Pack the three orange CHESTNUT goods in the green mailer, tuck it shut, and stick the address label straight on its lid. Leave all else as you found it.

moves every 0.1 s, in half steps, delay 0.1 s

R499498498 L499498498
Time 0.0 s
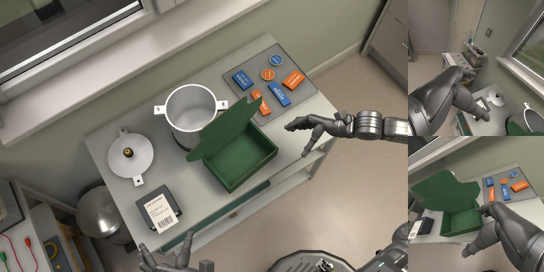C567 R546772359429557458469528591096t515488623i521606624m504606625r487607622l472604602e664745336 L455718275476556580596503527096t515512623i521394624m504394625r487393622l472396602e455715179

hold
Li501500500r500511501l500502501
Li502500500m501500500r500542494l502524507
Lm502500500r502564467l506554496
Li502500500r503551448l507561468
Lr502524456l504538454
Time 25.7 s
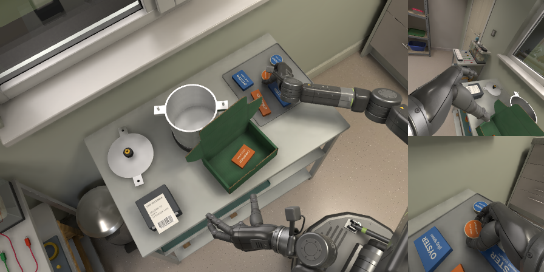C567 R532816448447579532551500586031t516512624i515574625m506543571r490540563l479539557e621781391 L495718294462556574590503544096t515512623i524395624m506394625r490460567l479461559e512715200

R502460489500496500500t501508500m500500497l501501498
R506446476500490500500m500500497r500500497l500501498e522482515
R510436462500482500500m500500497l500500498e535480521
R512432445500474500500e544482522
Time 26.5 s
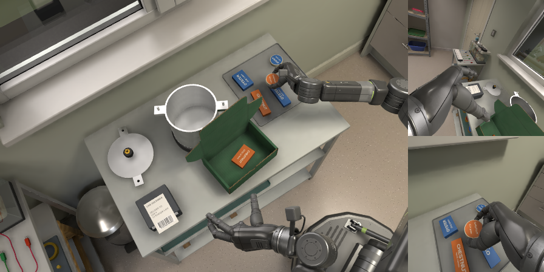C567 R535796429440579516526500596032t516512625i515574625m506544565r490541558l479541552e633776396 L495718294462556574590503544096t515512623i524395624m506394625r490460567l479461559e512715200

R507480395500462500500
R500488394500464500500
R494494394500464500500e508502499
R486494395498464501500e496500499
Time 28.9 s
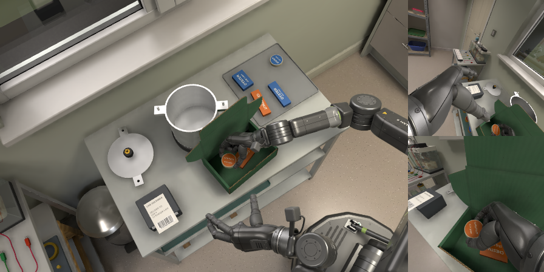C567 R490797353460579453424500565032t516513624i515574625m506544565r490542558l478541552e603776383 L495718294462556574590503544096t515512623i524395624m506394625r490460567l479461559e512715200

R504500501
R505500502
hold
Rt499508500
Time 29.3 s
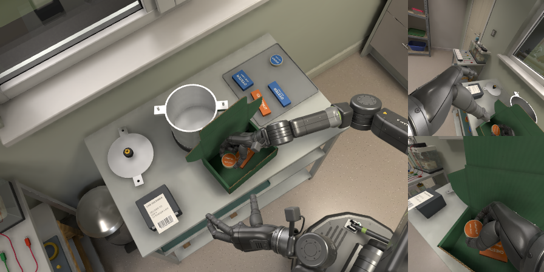C567 R491797353460579453424500565032t517513624i514574625m506544565r490542558l478541552e603776383 L495718294462556574590503544096t515512623i524395624m506394625r490460567l479461559e512715200

hold
hold
R502506499
R499520498
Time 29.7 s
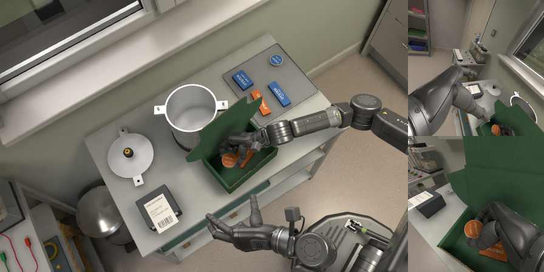C567 R491797353460579453424500565032t516512625i514574625m506544565r490542558l478541552e603776383 L495718294462556574590503544096t515512623i524395624m506394625r490460567l479461559e512715200

R498538494
R495550491
R497560491
R495562491501500502500
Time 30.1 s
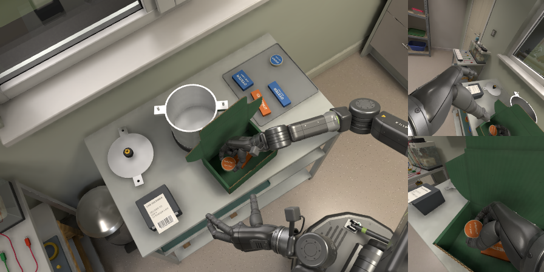C567 R490804352460579453424500565032t516513625i514574625m506544565r490542558l478541552e603780381 L495718294462556574590503544096t515512623i524395624m506394625r490460567l479461559e512715200

R498550494
R499534496e500510494
R502520499
R503508501
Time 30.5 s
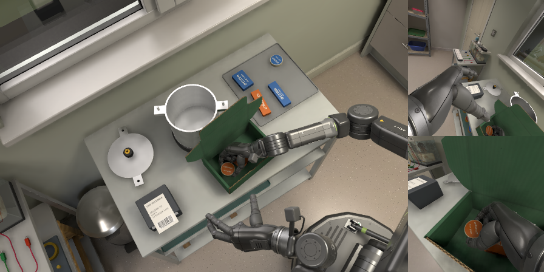C567 R489816351459579454424499565032t516513625i514574625m506544565r490542558l479541552e604785378 L495718294462556574590503544096t515512623i524395624m506394625r490460567l479461559e512715200

R503508501
hold
hold
hold
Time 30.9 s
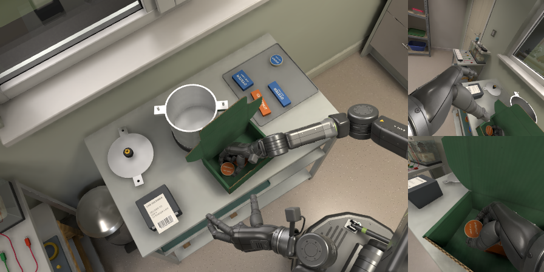C567 R489816351459579454424499565032t516513625i514574625m506544565r490542558l479541552e603784379 L495718294462556574590503544096t515512623i524395624m506394625r490460567l479461559e512715200

R504504499t500504500i501496500
R504502499t500499500i500499500
Ri500501500
Rt500498500i500502500
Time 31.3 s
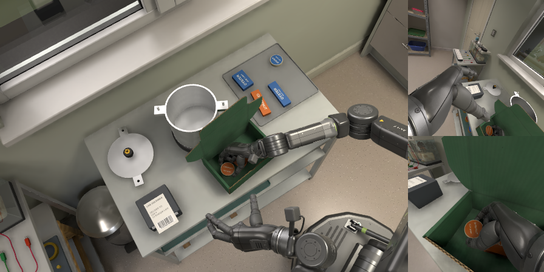C567 R489816351460579455424499565033t516512625i515574626m506544565r490542558l479541552e603784378 L495718294462556574590503544096t515512623i524395624m506394625r490460567l479461559e512715200

R504500501t500498500i500503500
R504492501t500497500i500503500
R505476502t500494500i500510500m500499503r500499502l500499502
R506456504t499497500i500508500m500500506r501498503l500498505
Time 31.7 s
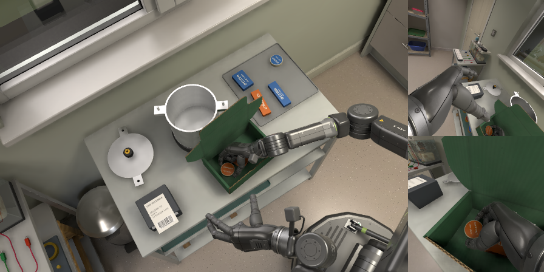C567 R489815351460579454424499565038t516509625i514578626m506544565r490542558l478541552e603784379 L495718294462556574590503544096t515512623i524395624m506394625r490460567l479461559e512715200

R516436509500498500500t499500500m500500506r501497504l500499503
R526426514504494501500m500500506r500498503
R543424521510488499500r500500502l501500502
R559430528516482496500r500500502l500500502e537454548
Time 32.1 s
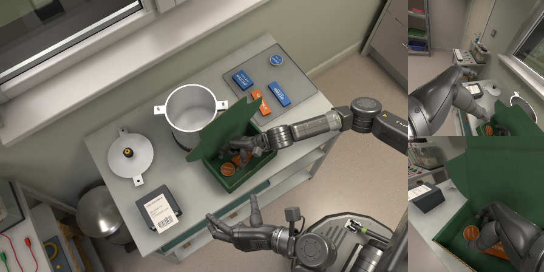C567 R492803353461580455423498563042t515507625i514585626m506544573r490539562l478540556e605780382 L495718294462556574590503544096t515512623i524395624m506394625r490460567l479461559e512715200

R574442535520476497500m500500501r500500502l500500502e553452553
R584456538522472496500r500500502l500500502e566456553
R590466542524470496500
R587474547526468497500r500501501
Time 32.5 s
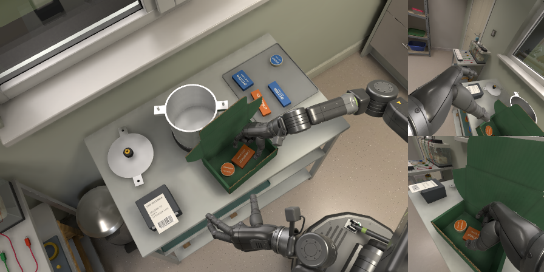C567 R508792360470587461413492549042t515508625i514585626m506544574r490539564l478539558e615771392 L495718294462556574590503544096t515512623i524395624m506394625r490460567l479461559e512715200

R584480557526468497500r500501501
R581488565524468496500
R572498570524470496500
R566504578526470495500
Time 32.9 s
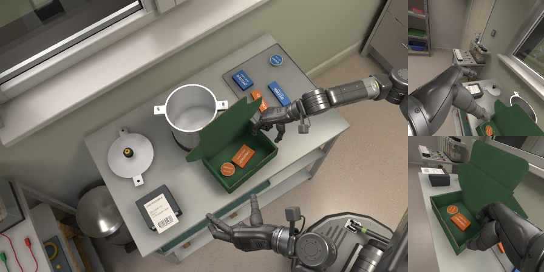C567 R525790372480594472404488527042t515508625i514585626m506544574r490540566l478539559e631765400 L495718294462556574590503544096t515512623i524395624m506394625r490460567l479461559e512715200

R555508582526470497500
R549510589526470497500e546478509
R539514592526470497500
R529514592526470495500
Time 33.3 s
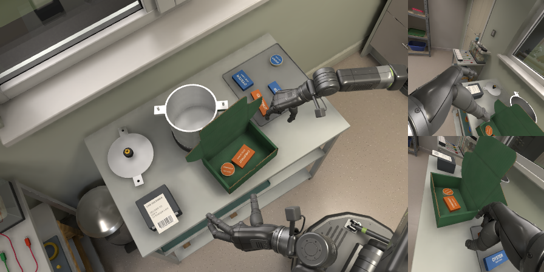C567 R536792387486598485401487507042t515508625i514585626m506544574r490540566l478539559e643760402 L495718294462556574590503544096t515512623i524395624m506394625r490460567l479461559e512715200

R511520590526470495500
R492526584526470497500
R467534569526470497500
R449538552526470497500
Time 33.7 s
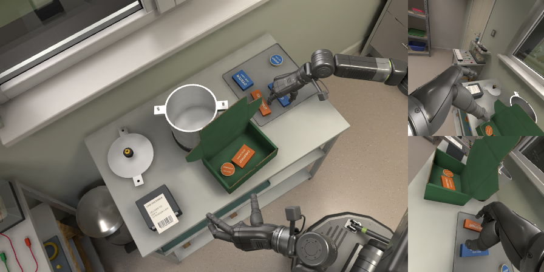C567 R539796407491600500402491484042t515508625i514585626m506544574r490540566l478539559e643760402 L495718294462556574590503544096t515512623i524395624m506394625r490460567l479461559e512715200

R439538532525472498500
R443534518523476498500
R455524505516484498500
R468516501510490499500
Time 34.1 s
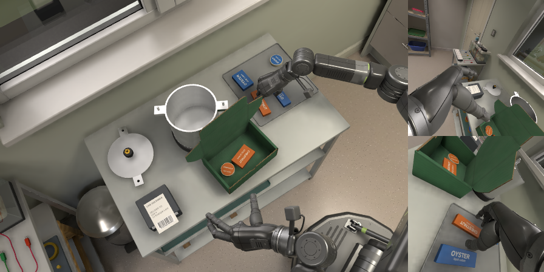C567 R526805416492598516407498463042t515508625i514585626m506544574r490540566l478539559e628762400 L495718294462556574590503544096t515512623i524395624m506394625r490460567l479461559e512715200

R485506499
R497500499503498501500
R502498499
hold
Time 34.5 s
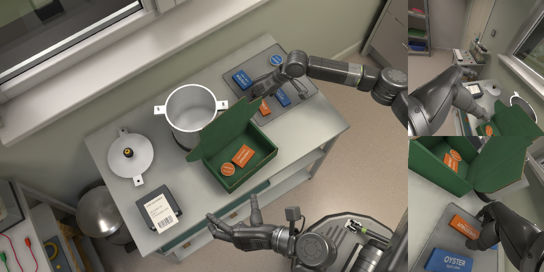C567 R523806416492598519408500460042t515508625i514585626m506544574r490540566l478539559e622763398 L495718294462556574590503544096t515512623i524395624m506394625r490460567l479461559e512715200

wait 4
R501496497
hold
hold
hold
R500502500t500503500i500496500
R500508500
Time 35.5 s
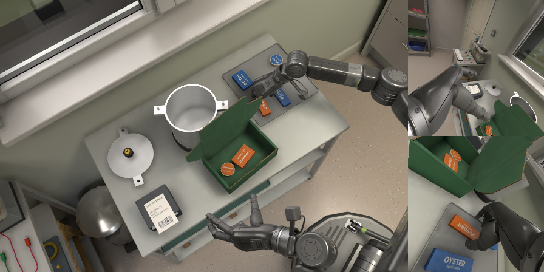C567 R523806416492598519408500460042t515508625i514585626m506544574r490540566l478539559e622763398 L495718294462556574590503544096t515512623i524395624m506394625r490460567l479461559e512715200

R501518502
R501522502502502499500t500502500i501496500
R498526501t500503500
R498526501i500498500
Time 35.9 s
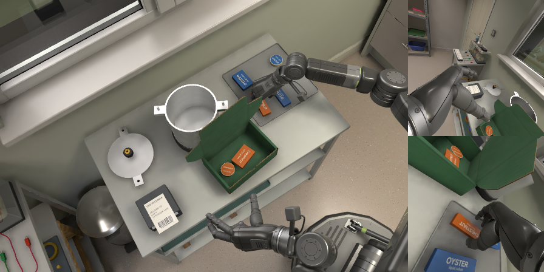C567 R523811417492598519408500461036t515511625i515580626m506544574r490540566l478539559e622764398 L495718294462556574590503544096t515512623i524395624m506394625r490460567l479461559e512715200

R500522500t500503500e497504497
R500516500i500497500
R502510499t501506499i501492499m500500497r500500498l501500498
R502506499t500501500i500499500m500500501r500500501l501500501
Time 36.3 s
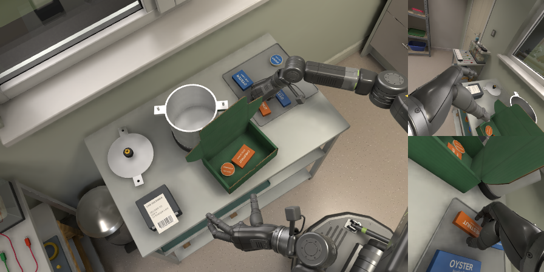C567 R522815417492598519408500461032t515514625i515577626m506544574r490540566l478539559e621765397 L495718294462556574590503544096t515512623i524395624m506394625r490460567l479461559e512715200

R502502499i500503500m500500501r500500501
hold
hold
hold
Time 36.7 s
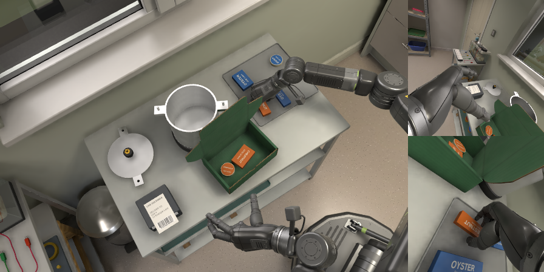C567 R522816417492598519408500461031t515515625i515578625m506544574r490540566l479539560e621766397 L495718294462556574590503544096t515512623i524395624m506394625r490460567l479461559e512715200

hold
Rt500506500i500495500
hold
Rt500506500i500495500
Rt500505500i500495500
Rt500505500i500495500
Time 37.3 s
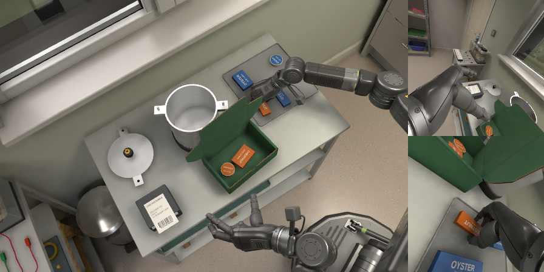C567 R522816417492598519408500461024t515520625i515574625m506544574r490540566l479539560e621766397 L495718294462556574590503544096t515512623i524395624m506394625r490460567l479461559e512715200

Rt500505500i500495500
Rt500506500i500495500
Rt500503499i500497499
Rt501507498i501492498m500500498r500500498l500500498
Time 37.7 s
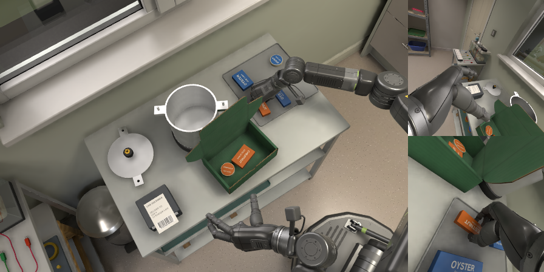C567 R522816417492598519408500461018t515524625i515571626m506544574r490540566l479539560e621766397 L495718294462556574590503544096t515512623i524395624m506394625r490460567l479461559e512715200

Rt501507498m500500497r500500497
R502494499t501509498i501492498m500500497l500500497
R502488499t500508498m500500497r500500497
R506476500m500500497r500500497l500500498
R513464502m500500497l500500498
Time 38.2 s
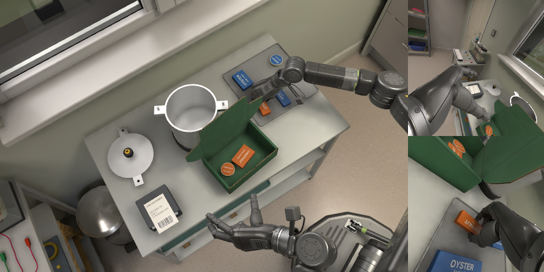C567 R523815417492598519408500461017t515525624i516569625m506544570r491540563l479540557e621766397 L495718294462556574590503544096t515512623i524395624m506394625r490460567l479461559e512715200

R524450502500498500500m500500497r500500497l500501498
R540440498500496500500
R550436486500496500500m500500497r499501498l500501498
R559438470500496500500
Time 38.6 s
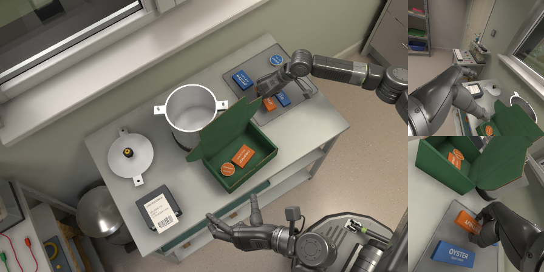C567 R527807417492598519409500459017t515525624i516569625m506544567r491540560l479540555e626762399 L495718294462556574590503544096t515512623i524395624m506394625r490460567l479461559e512715200

R556444448498494501500
R546452428498494501500m500501499r500501499l500500499e552480513
R530460413500494500500
R512464404499494498500
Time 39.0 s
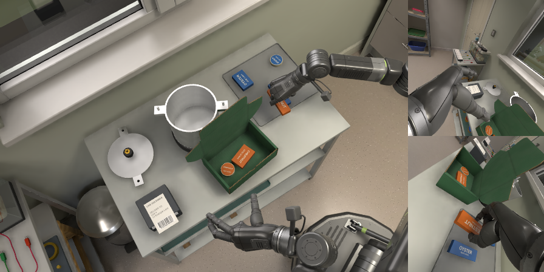C567 R538795405490598519410500456017t515525624i515569625m506544565r490541558l478541553e639759402 L495718294462556574590503544096t515512623i524395624m506394625r490460567l479461559e512715200

R493466398499492498500
R478468397
R464472405500494500500
R450478414498494501500
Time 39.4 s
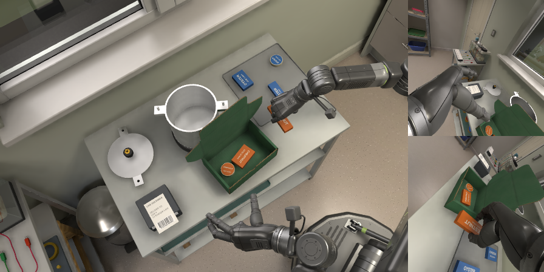C567 R536788385490598519412500452018t515525624i515569625m506545565r490542558l478541553e637757403 L495718294462556574590503544096t515512623i524395624m506394625r490460567l479461559e512715200

R436488421498492501500e419494480
R426500429500494500500
R418514438500494500500
R417526447500494500500
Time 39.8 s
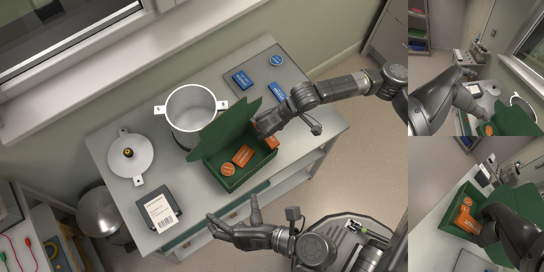C567 R522787370490598518415500448018t515525624i515569625m506545565r490542558l478541553e621756399 L495718294462556574590503544096t515512623i524395624m506394625r490460567l479461559e512715200

R425534457501494502500
R434536464501494502500
R451532475
R467522484499498503500
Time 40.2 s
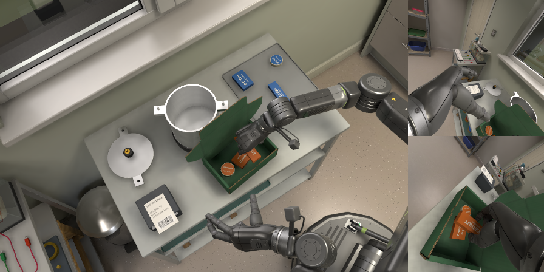C567 R506794361489598518417501444018t515525624i515569625m506545565r490542558l478541553e605759391 L495718294462556574590503544096t515512623i524395624m506394625r490460567l479461559e512715200

R482512492499498503500
hold
hold
hold
